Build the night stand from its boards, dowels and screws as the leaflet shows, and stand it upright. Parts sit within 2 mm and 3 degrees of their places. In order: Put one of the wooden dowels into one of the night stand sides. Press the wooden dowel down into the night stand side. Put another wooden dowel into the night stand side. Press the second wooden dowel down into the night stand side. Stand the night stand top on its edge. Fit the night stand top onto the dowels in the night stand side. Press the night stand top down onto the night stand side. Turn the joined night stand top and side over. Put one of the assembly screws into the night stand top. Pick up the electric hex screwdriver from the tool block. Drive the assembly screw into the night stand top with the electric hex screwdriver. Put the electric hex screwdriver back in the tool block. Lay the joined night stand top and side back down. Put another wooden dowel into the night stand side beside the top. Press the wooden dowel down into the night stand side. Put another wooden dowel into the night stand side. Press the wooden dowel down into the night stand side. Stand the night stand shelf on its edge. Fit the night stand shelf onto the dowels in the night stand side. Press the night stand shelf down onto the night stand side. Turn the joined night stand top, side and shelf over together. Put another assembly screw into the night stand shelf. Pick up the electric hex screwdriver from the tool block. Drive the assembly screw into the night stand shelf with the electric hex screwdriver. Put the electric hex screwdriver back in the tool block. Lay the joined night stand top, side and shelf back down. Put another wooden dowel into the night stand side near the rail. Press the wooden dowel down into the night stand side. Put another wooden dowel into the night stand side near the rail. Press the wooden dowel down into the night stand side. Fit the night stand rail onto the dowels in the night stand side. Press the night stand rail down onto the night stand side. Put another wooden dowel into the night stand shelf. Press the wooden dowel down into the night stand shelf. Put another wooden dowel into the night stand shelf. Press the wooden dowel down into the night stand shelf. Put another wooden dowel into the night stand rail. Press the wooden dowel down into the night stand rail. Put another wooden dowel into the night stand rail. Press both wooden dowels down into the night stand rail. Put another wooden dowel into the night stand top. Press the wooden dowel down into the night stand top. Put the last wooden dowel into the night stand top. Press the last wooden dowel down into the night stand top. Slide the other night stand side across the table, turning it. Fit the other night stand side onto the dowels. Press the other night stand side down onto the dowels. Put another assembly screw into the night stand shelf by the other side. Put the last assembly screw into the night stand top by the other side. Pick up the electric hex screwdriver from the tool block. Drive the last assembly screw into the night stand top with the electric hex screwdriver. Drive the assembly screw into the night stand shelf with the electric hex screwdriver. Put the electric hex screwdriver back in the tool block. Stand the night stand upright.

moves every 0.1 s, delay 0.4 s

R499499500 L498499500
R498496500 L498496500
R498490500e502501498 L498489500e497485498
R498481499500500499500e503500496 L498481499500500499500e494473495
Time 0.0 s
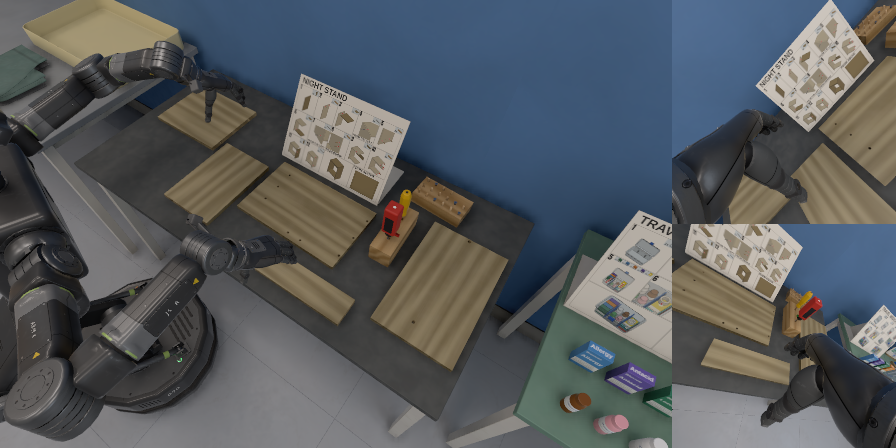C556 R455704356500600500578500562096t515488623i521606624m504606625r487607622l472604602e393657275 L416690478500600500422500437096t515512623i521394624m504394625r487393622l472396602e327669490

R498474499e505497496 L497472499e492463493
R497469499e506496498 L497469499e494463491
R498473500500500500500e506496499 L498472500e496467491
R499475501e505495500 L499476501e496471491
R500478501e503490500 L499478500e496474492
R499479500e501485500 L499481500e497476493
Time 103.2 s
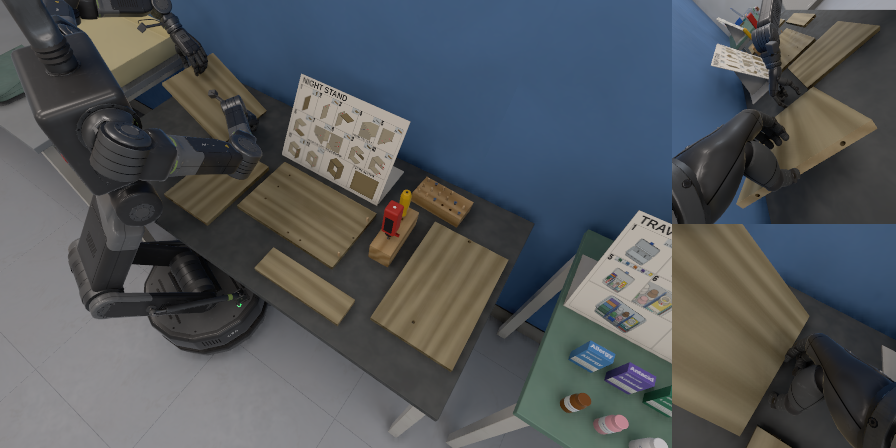C556 R405760533462593503548517586035t515514624i515585626m506543574r490540566l478539560e432696435 L362721577499600501423499564045t515486625i521425626m504426625r488425622l472423609e286651552

R498498498504497506500i504499500 L536476469500501502500e523511509
R498498498504497505500i504498500 L535480469500501502500t503471493
R498497499504498505500i503497501 L534482470t504472493
R498496499504498505500i503496501 L531487471t504474494
R498495499503498504500i502495501 L529490473498501500500t505474494
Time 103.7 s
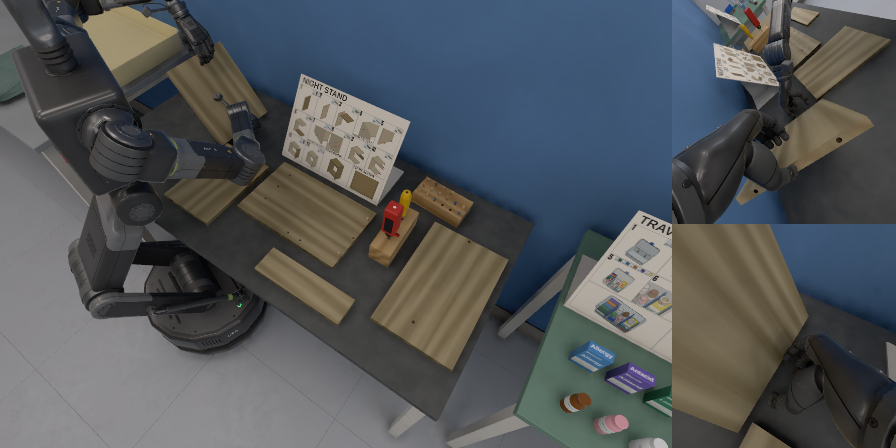C556 R406761532457590507546515587035t515514624i517585625m506543574r490540566l478539560e434698431 L374704568491599508423488563040t513481623i521425626m504426625r488425622l472423609e291653554

R498495499503498503500i502494501 L526494475t505476495
R497494500503499503500i502493500 L525496477
R498494500503499503500i502492500 L520499480t505478495
R498494500503499503500i502491500 L516502483t505478496
R497494500i502491500 L511505487t506480496
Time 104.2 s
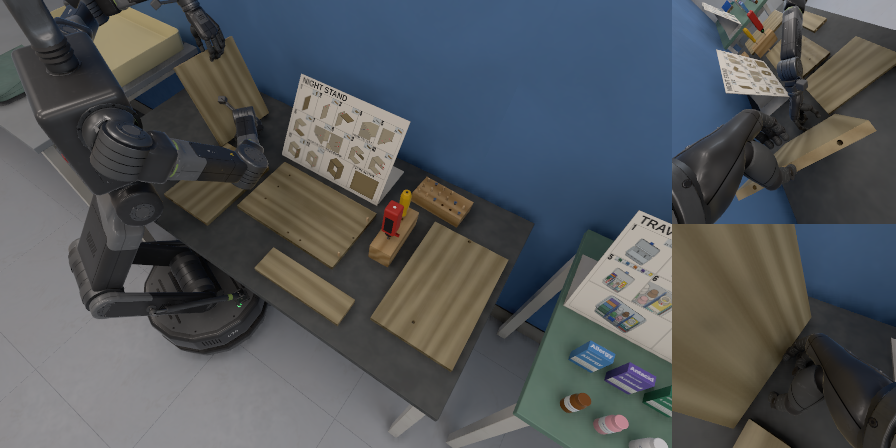C556 R407761531451587510545515588035t515514624i517585625m506543574r490540566l478539560e436698428 L387692557488599511423484562038t512479624i521425626m504426625r488425622l472423609e303657558

Ri502491500 L508507490t506481496
Ri502490500 L506508492t505482497
Lt505483497
Ri503489499
Ri503488499 Lt505483497
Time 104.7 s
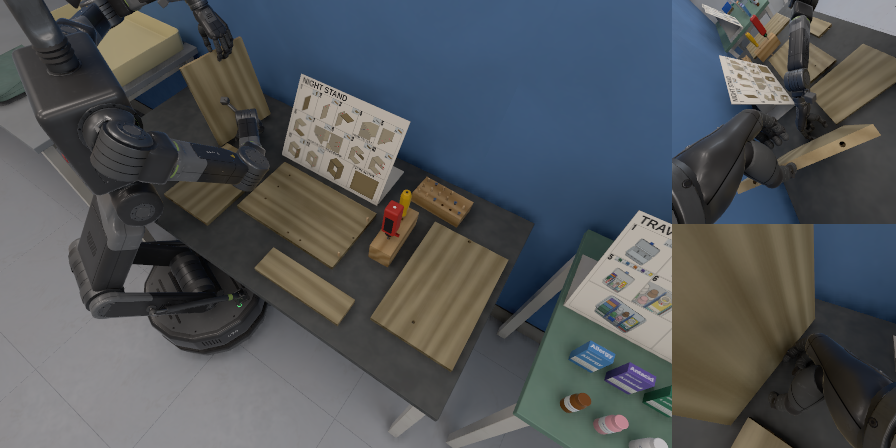C556 R408761530448585512544515589034t515514624i515583626m506543574r490540566l478539560e436698427 L396688550488599511424484562037t514477624i521425626m504426625r488425622l472423609e312659560

hold
R498495500502499500500i501496500 Lt503488497
Ri500501500 Lt502490498
Ri500503501 Lt502492498
Ri500505501 Lt502494499
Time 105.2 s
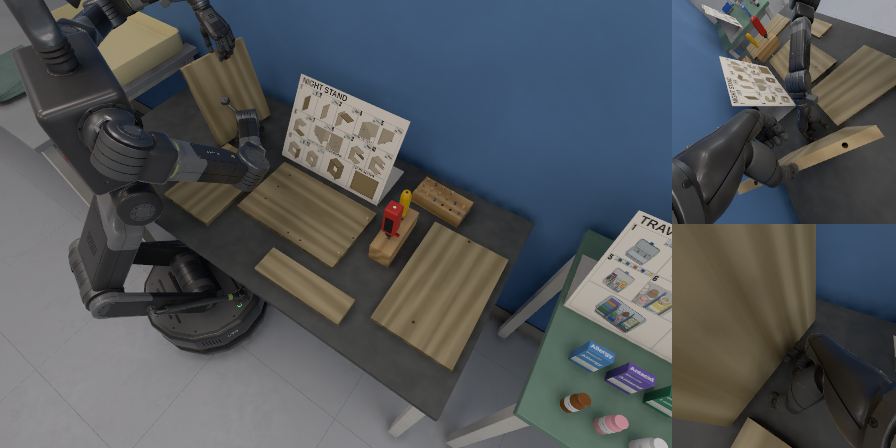C556 R407760530448584512544515589030t515514624i516576625m506543574r490540566l478539560e437699427 L397688549488599511424484563034t516474624i521425626m504426625r488425622l472423609e314660560

Ri499507501 Lt502495499
R500500500i499508501 Lt502496499
Ri499509500 Lt502496499
Ri499510500
Ri499510500 Lt502494500
Ri499510501 Lt501493500
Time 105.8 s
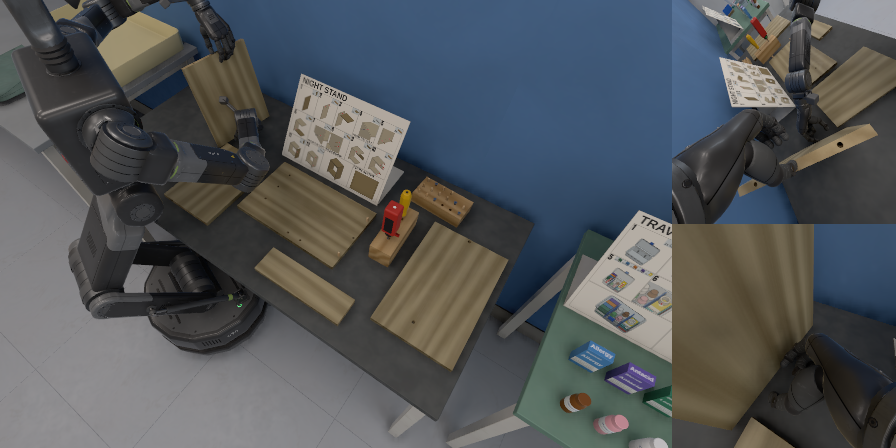C556 R407759530448584513543513589028t515515624i516572625m506543574r490540566l478539560e437699427 L397688548488599510424485563035t516475624i521425626m504426625r488425622l472423609e314660560

Ri500509501 Lt501493500
hold
Ri501508500
L504503495t502490499
L508501491t502489499
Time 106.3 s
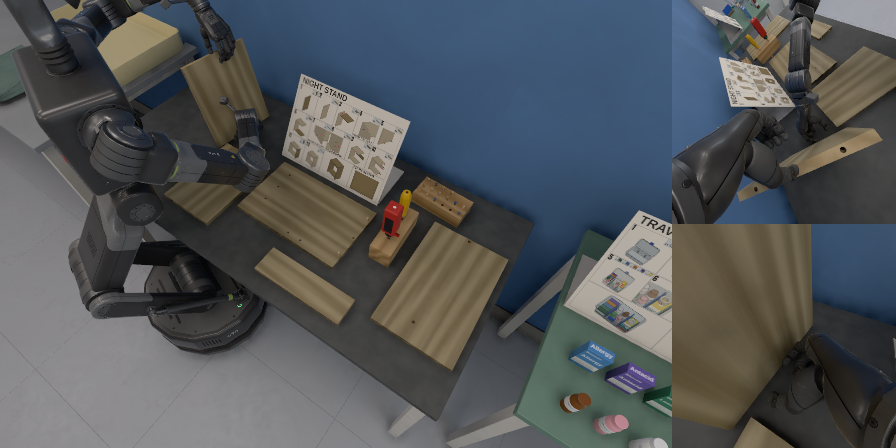C556 R407759530448584513543513589031t515515624i515577625m506543574r490540566l478539560e437699427 L397689548488599510424485563041t515482625i521425626m504426625r488425622l472423609e314660560

L515499486
R500499500 L520498482t501489498
R501499499 L522498480
R502499499 L522499480e521502501
R502499499i502505500 L520501483
R502499498 L517502485t498496500
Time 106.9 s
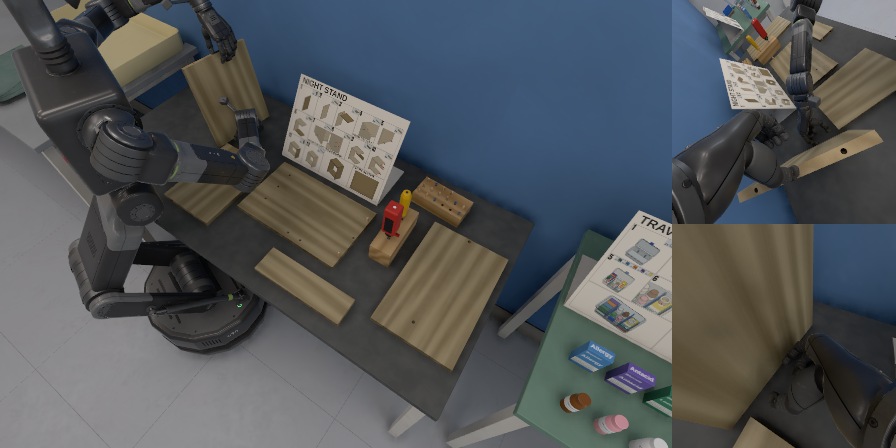C556 R407759530448584513544513589032t515515624i514579625m506543574r490540566l478539560e437699426 L400688546488599510424485563041t516482625i521425626m504426625r488425622l472423609e317660560

R502497498 L513502488t497499500
R502496499i501501501 L510502491t496502501
R502495499i500499501 L507503494t495504501
R501494498i500497500 L505503496t495504501
R501492498i499496500 Lt494504500
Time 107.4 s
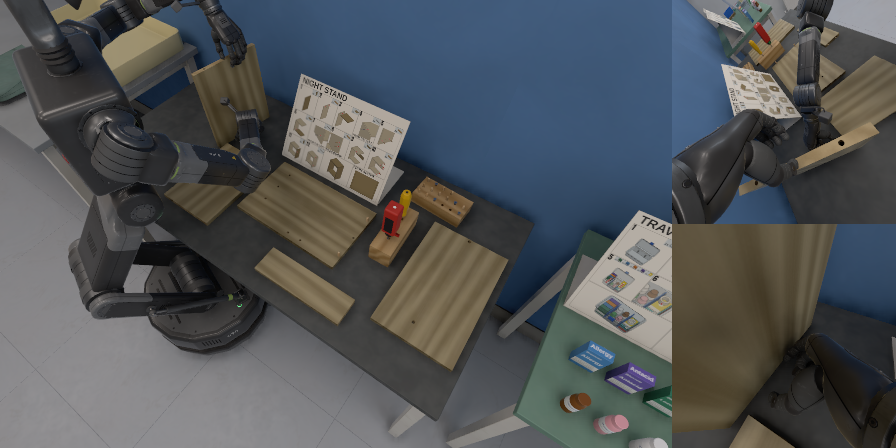C556 R408760530448584513543513589034t515514624i515584625m506543574r490540566l478539560e437699426 L409686538488599509424485563033t519473623i521425626m504426625r488425622l472423609e328661561

R502492498i499496499
R502494499 Lt494501500
hold
Lt496500500
hold
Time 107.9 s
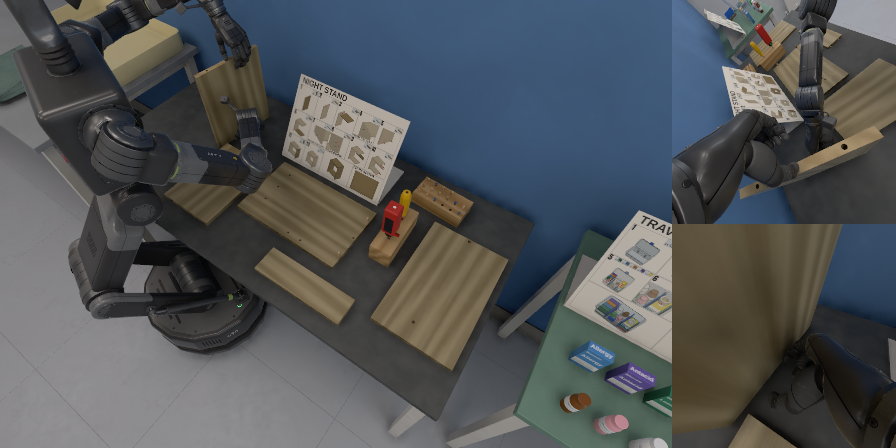C556 R408757529448584513543513589033t515514624i516582626m506543574r490540566l478539560e439698425 L412686535489599509424485563039t517479624i521425626m504426625r488425622l472423609e331662560

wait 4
R500499499
Lt498498500
R502497498 L500501499
R506489494 L500499499
R510481491 L500494498
R512476489 L500485498t499500500
R511478489 L500479497t502501500
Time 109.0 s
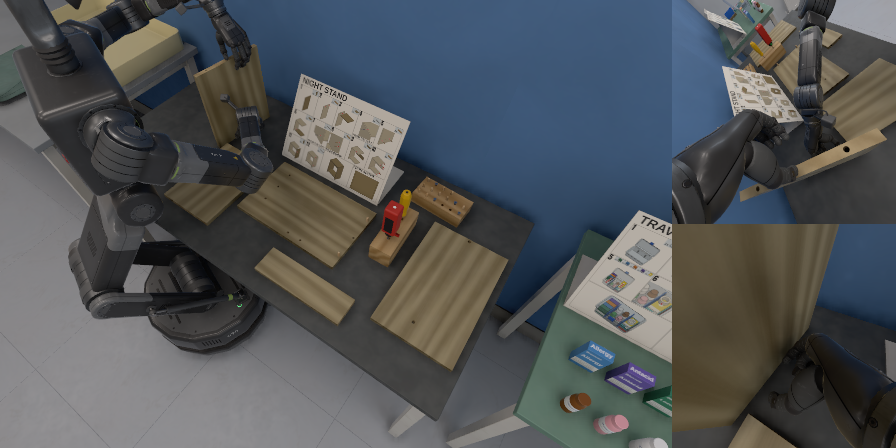C556 R408756529448584513543513589032t515514624i515580625m506543574r490540566l478539560e439698425 L413686535489599509424485563041t514482624i521425626m504426625r488425622l472423609e331662560

R506485493 L499484498
R502493497 Lt502501500
hold
hold
hold
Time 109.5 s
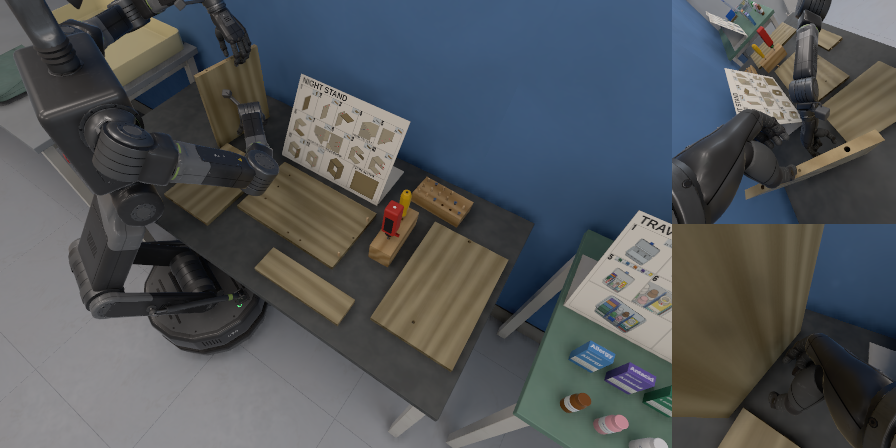C556 R413748526448584513543513589032t515514624i515580625m506544574r490540566l478539560e444696420 L413682535489599509424486563039t513480624i521425626m504426625r488425622l472423609e332660560

hold
hold
L500499498
L500499498
hold
hold
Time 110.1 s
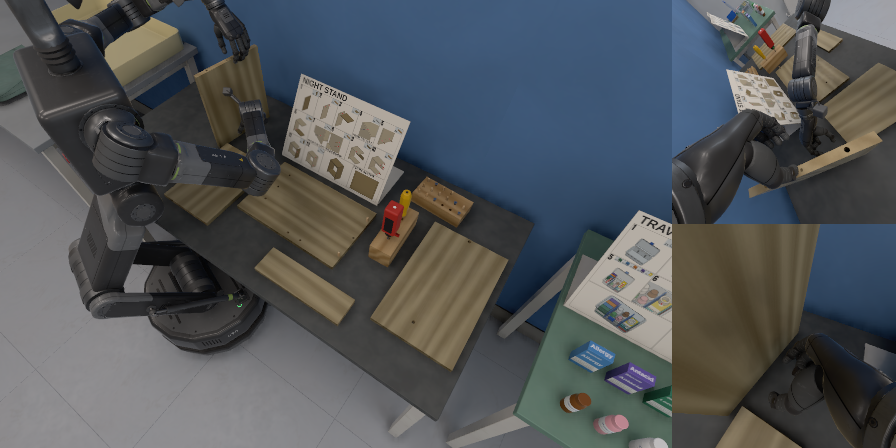C556 R413747525448584513543513589032t515514624i515580625m506544574r490540566l478539560e445695420 L413681535489599509424486563040t515481624i521425626m504426625r488425622l472423609e333660561

hold
Rt500496501i501505501m500500506r500500502
Rt500487501i503514501m499507526r500497515l501497508
Rt500479500i505520500m498533545r498515543l500503531
Rt500479498i505519499m498556542r497553553l496531547
Rt500486498i503512498m499550522r497567536l492562534
Rm500532504r500545511l493558510
Rm500513499r501519498l498530496
Rr500508498l500510495
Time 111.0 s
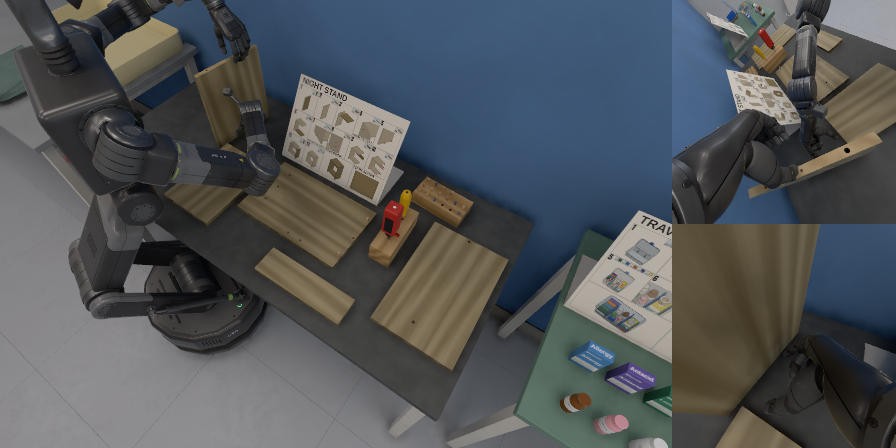C556 R413747525448584513543513589067t515498625i519597626m504561614r489544599l480538582e445695420 L413681535489599509424486563040t515481624i521425626m504426625r488425622l472423609e333660561

R500497497t500503501i500492501m500494500r500499499l500495502 L498499500499502499500t500502500i500498500m500498500r500498500l500498500
R503491494t500509501i500487501m500488500r500490500l500489504 L493497507497508496500
R505485491t500514501i500486500m500487500r500488500l500488503 L488498513495513493500m500498500
R506481491t500513500i500488500m500488500r500488500l500489501e511490493 L485503513493516492500
R504483492t500511500i500487500m500488500r500488500 L487508509493515494500
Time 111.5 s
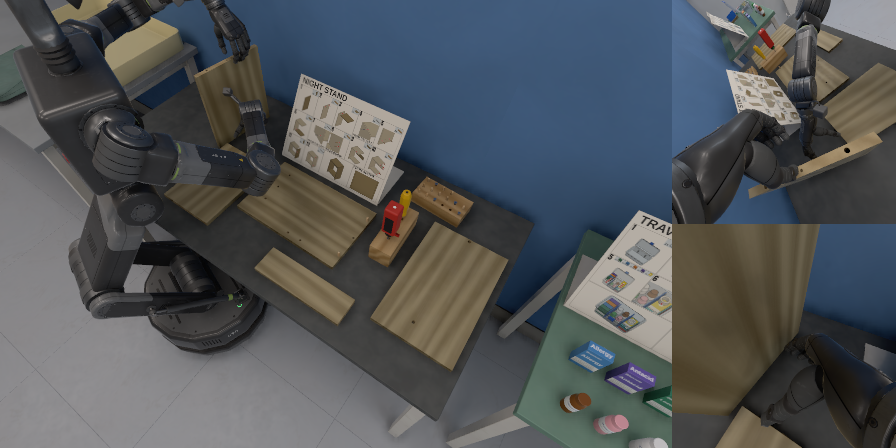C556 R413747525448584513543513589096t515488623i521605624m504606625r488605622l472599605e445695420 L413681535489599509424486564040t515481624i521425626m504426625r488425622l472423609e333660561

R503489494t500512500i500488500m500488500r500488500 L492507504496510497500
Rt500512500i500495500m500490500r500490500l500501499
Rt500504500i500496500m500495500r500495500l500500499
R500499499t500503500m500497500r500497500 L500498498500500500500
Ri500499500m500499500
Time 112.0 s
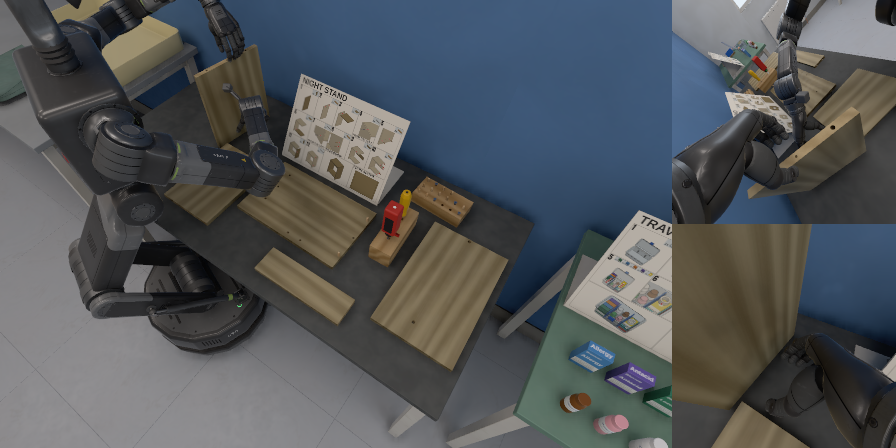C556 R415740522448584513543513589063t515506624i521583625m504585625r488586622l473579610e449692417 L408682540500600500438499579044t514483624i521423626m504424625r488423622l472421609e325662560

Rt501512499i500494500m500497500
Rt500502500i501500500m500499500
Ri500501500
Rm500501500
hold
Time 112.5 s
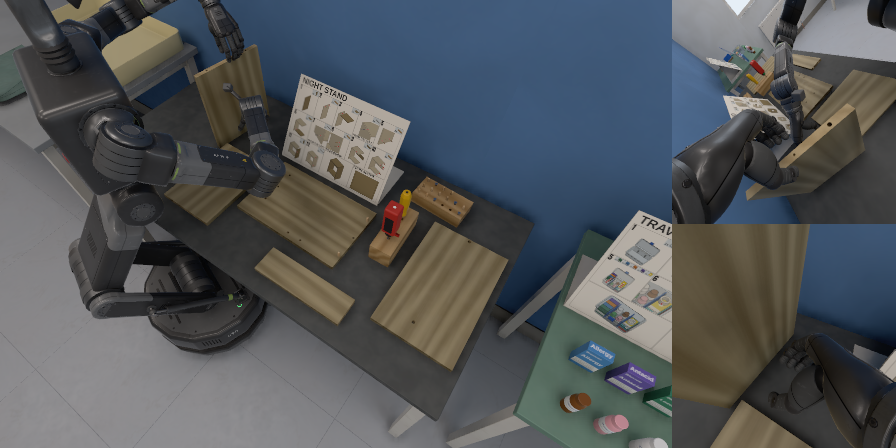C556 R416740522448584513543513589047t515515624i521577625m504577625r488578622l473579609e449692416 L408683540500600500440500580044t514483624i521423626m504424625r488423622l472422609e325663560

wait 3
L500500499
L500507499
L500514498
L500518498
L500519499
L500518499
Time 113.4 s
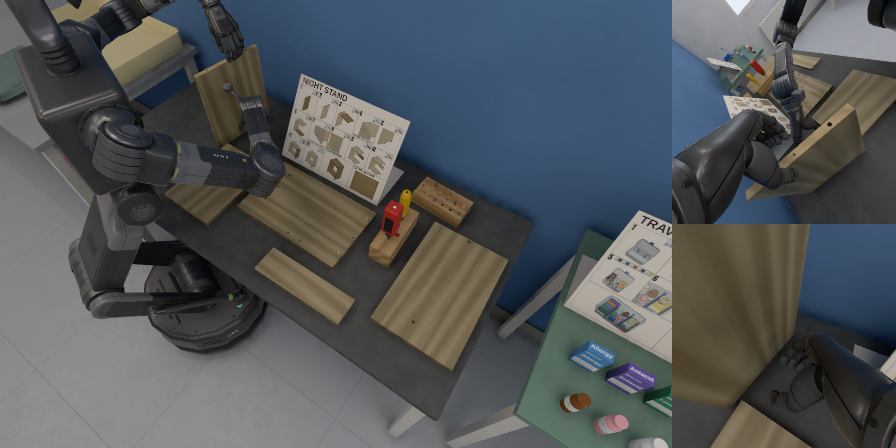C556 R416740522448584513543513589045t515517624i521577625m504577625r488578622l473579609e449692416 L408683540500600500440500580044t514483624i521423626m504424625r488423622l472421609e325663560

L499517498
L499510498
hold
L500500499
hold
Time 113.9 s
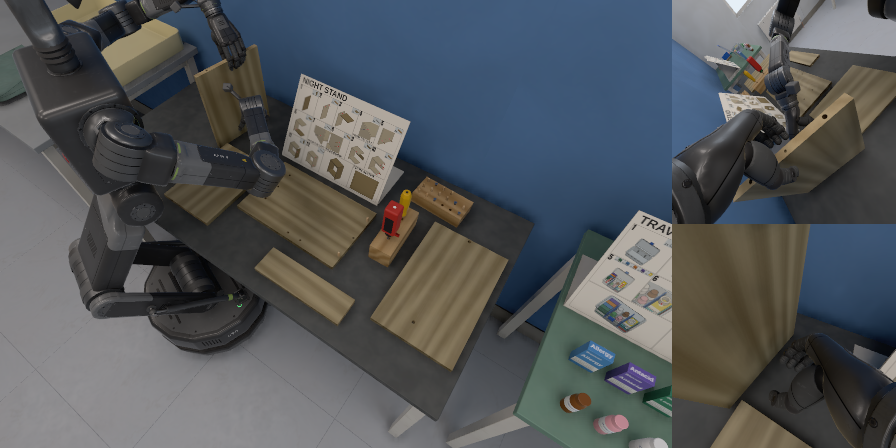C556 R416740522448584513543513589045t515517624i521577625m504577625r488578622l473579609e449692416 L408691540500600500440500580044t514483624i521423626m504424625r488423622l472421609e323666559

hold
Lt501494500i500506500m500505500r500505500l500505500
hold
Li500506500m500505500r500505500l500505500
Lt500495500i500506500m500505500r500505500l500505500
Lt500496500i500506500m500505500r500505500l500505500
Lt500496500i500506500m500505500r500505500l500505500
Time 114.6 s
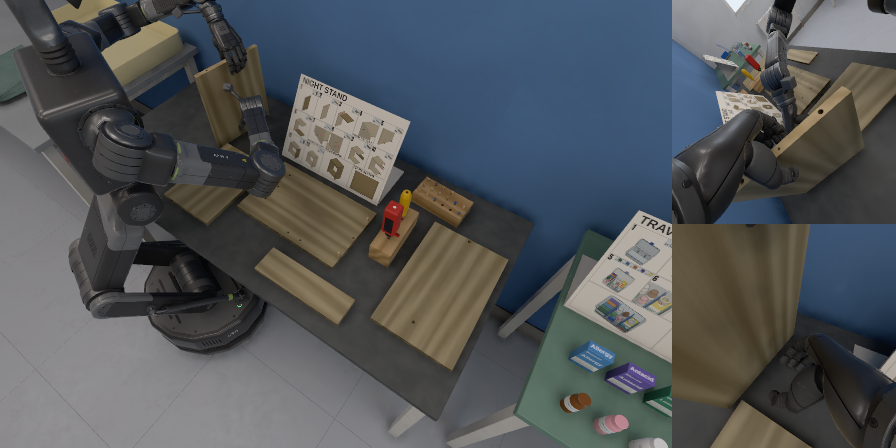C556 R416740522448584513543513589045t515517624i521577625m504577625r488578622l473579609e449692416 L408694540500600500440500580042t515482624i521425626m504425625r488424622l472423609e322667559

Lt500495500i500506500m500505500r500505500l500505500
Lt500495500i500506500m500505500r500505500l500505500
Lt500495500i500506500m500505500r500505500l500505500
Lt500495500i500506500m500505500r500505500l500505500
Lt499500500i500501500m500505500r500505500l500505500
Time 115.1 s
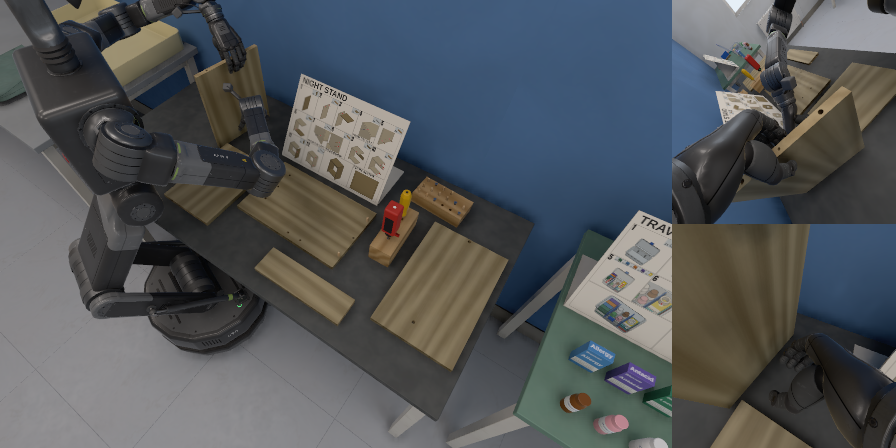C556 R416740522448584513543513589045t515517624i521577625m504577625r488578622l473579609e449692416 L408694540500600500440500580025t515474625i521435626m504433625r488433622l472431609e322667559

Li500501499m500505500r500505500l500505500
Lm500505500r500505500l501505500
Lm500506499r500505500l501505500
Lt502479494i499511497m500504498r500505500l500504500
Lt504461483i499520492m500508495
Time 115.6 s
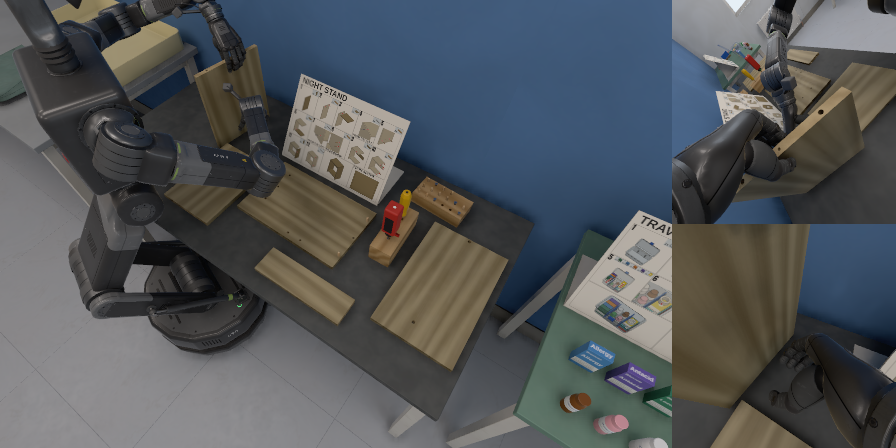C556 R416740522448584513543513589045t515517624i521577625m504577625r488578622l473579609e449692416 L408694540500600500440500580014t515470625i521440627m504441626r488441622l472439609e323667559

Lt507451471i498526487m501512492r501507497
Lt506453472r501509496
Lt506453472i497528486m501514493l500502500
hold
Lr502509496
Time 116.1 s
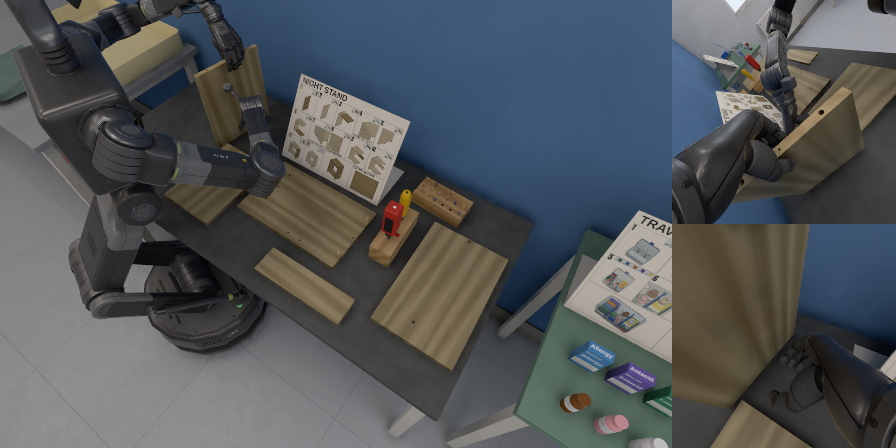C556 R416740522448584513543513589045t515517624i521577625m504577625r488578622l473579609e449692416 L408694540500600500440500580010t516468625i521442626m504444626r487446623l472446609e322667559

hold
hold
R503493490501496499500 L500496499
R506485481502492497500 L500493499
R511476470503487495500 L500489498
R513471462504483494500 L500484498
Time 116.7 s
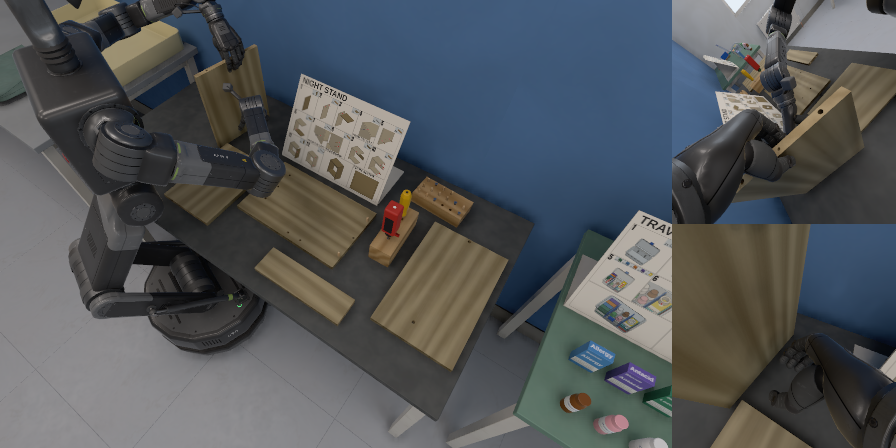C556 R416740522448584513543513589045t515517624i521577625m504577625r488578622l473579609e449692416 L408694540500600500440500580009t516467624i520442626m503444625r487447622l472448609e323667559

R514468458504481493500 L500482498t504454473i499530484
R513467457504480493500 L500480498
R513467458504480493500 L499480497
R513467457504481493500 L498479497t502454473i499531484r501505498
R514467457504481493500e514474466 L495480493
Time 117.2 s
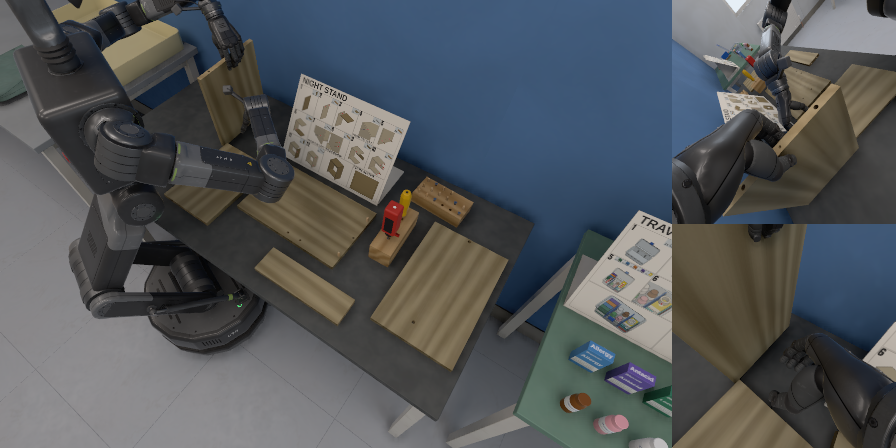C556 R420732510452587507527507596045t515517624i521577625m504577625r488578622l473579609e456687408 L408691540500600500440500580009t518467624i520440626m503445625r488450621l472448609e323666559

R514467457504480493500e512474467 L492479490e496491502
R514468457504480494500 L489480486e493491502
R513468457504481494500 L487481484t501455473e491491502
R513468457504481493500 L487481483
R513468457503480493500 L486481482
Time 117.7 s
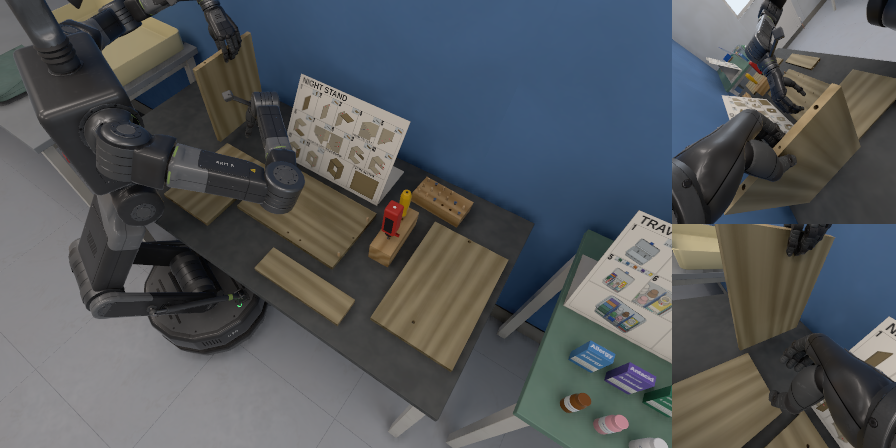C556 R427717490462593500496499600045t515517624i521577625m504577625r488578622l473579609e464675391 L407684539500600500440500580009t518467624i520441626m503445625r488450622l472448609e324664560

R513468457503480493500 L487481483
R514468457503480493500 L487482483
R514468457504481493500 L487482483t500455474i499531484r501506497
R514467456504481494500 L486482483
R513468456504481494500 L487483484
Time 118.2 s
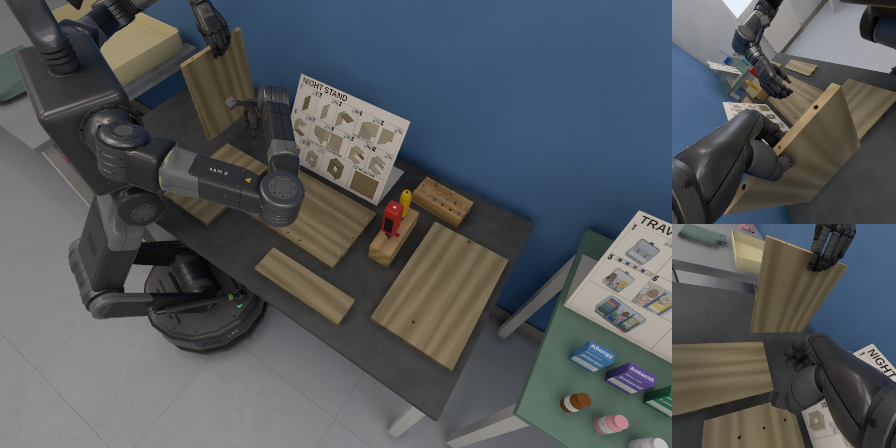C556 R434702469474596496465495593045t515517624i521577625m504577625r488578622l473579609e467665375 L401676532500600500440500580009t517467624i520441626m503445625r488450622l472448609e320660561

R514468456503480493500 L488484485
R514468457503480493500e493482476 L490485487
R514468458503481493500 L490486489
R512471462503483494500 L491488490
R510476467503485495500 L491488490
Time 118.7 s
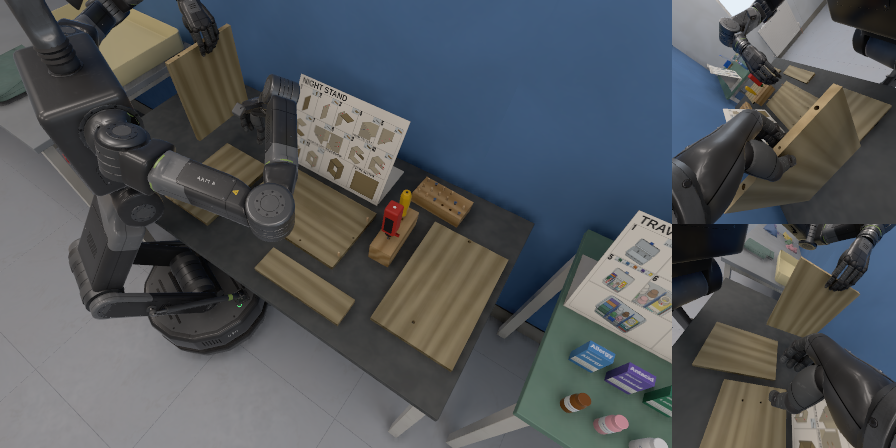C556 R441687449487599496437494577045t515517624i521577625m504577625r488578622l473579609e464658360 L395669524500600500440500580009t517467624i520441626m503445625r488449622l472448609e317657561

R508482475502489496500 L493489491t499455474
R506487482501492497500 L495491494
R503492490 L498494496
hold
hold
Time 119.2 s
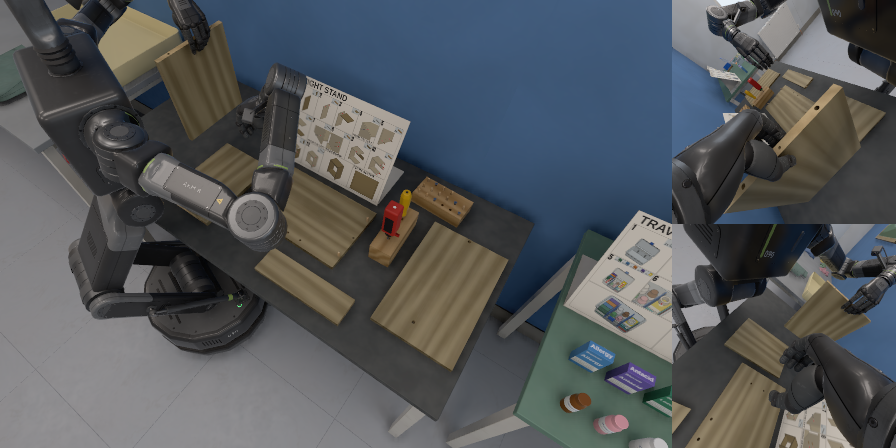C556 R447674431498600500417498556045t515517624i521577625m504577625r488578622l473579609e460651350 L390665519500600500440500580009t517467624i520441626m503445625r488449622l472448609e315655561

hold
hold
hold
R499500500 L498497500t498455474m502514492
hold
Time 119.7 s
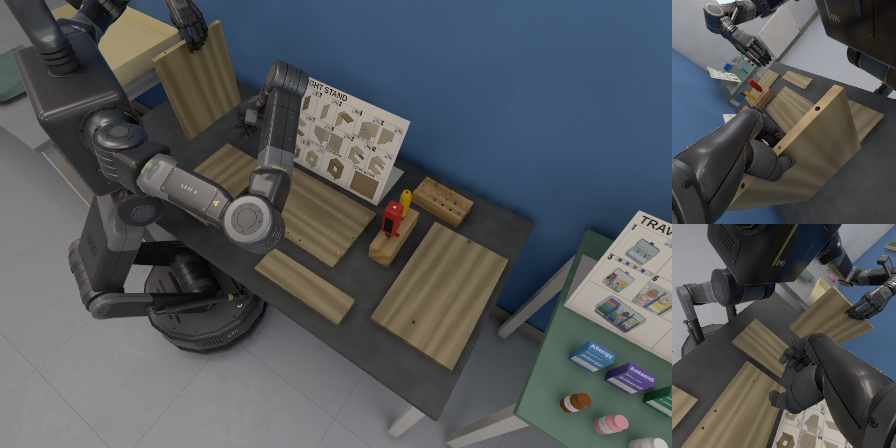C556 R448672428500600500415500552045t515517624i521577625m504577625r488578622l473579609e459649348 L390664518500600500440500580009t516467624i520441626m503445625r488449622l472448609e315655561

hold
R499499499
Lm504515491
hold
B501497499
Lm500513493 B504488498
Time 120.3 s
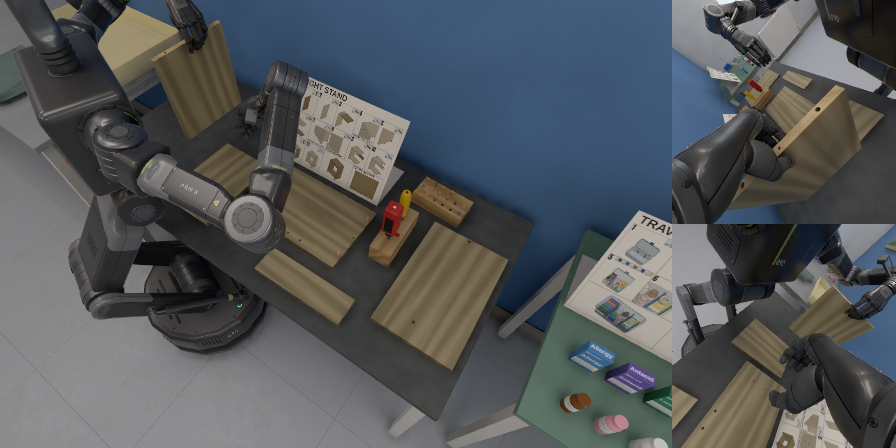C556 R448672428500600500415500552045t515517624i521577625m504577625r488578622l473579609e460650348 L389664518500600500440500580009t516467624i520441626m501445625r488449622l472448609e315655561

L501496499 B509476495
B513464493
B517454490
Lr501509495l501501499 B519445489
B520442488
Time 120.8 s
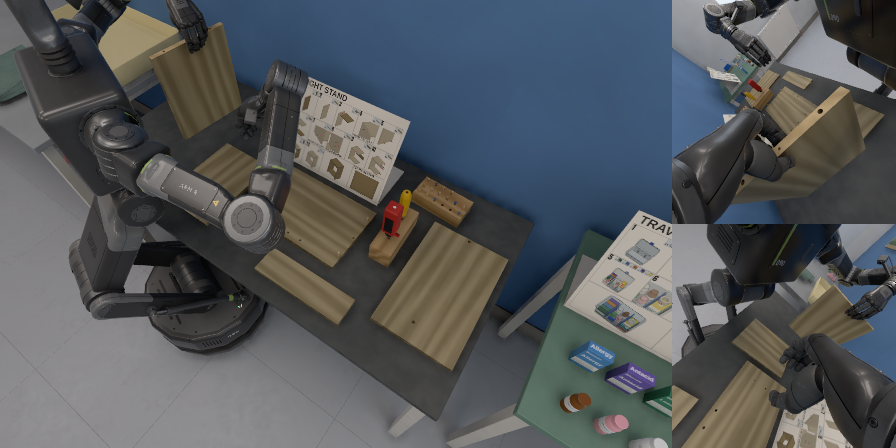C556 R448671427500600500415500552045t515517624i521577625m504577625r488578622l473579609e461650346 L390664518500600500440500580009t515468624i521442626m506445625r488448622l472448609e317655560

B521441489
B521443489
B519447489
B515456491
B512465493
